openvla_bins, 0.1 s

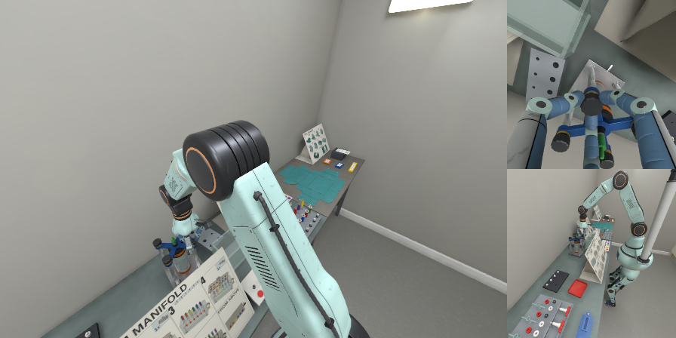R -243 284 662, 0 85 53, -67 39 -63, 24, tips 0 -19 147, 17 10 146, -18 10 146. Base. Camera 804, 0 -85 -53

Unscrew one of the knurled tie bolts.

128 128 128 128 92 105 15 128 128 128 128 128 128 128 128 128 128 128 128
